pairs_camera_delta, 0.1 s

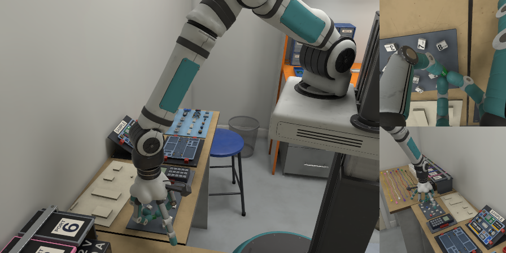R -100 248 817, 0 88 48, -96 14 -25, 11, tips 0 -13 133, 101 -33 139, 8 11 133, -8 11 133, -103 -34 137. Base. Camera 637, 0 -88 -47

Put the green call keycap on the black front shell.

position x=+1 y=-4 z=+3 rotation rx=+0.0 ry=-1.3 rz=-0.8 grip=-11 thumb thumb_x=+0 thumb_y=+2 thumb_z=-2 index index_x=-1 index_y=+0 index_z=+0 middle middle_x=-2 middle_y=-2 middle_z=-2 ring ring_x=+2 ring_y=-2 ring_z=-2 little little_x=+4 little_y=+1 little_z=+2 | base forward=+0 left=+0 turn_left=+0.0
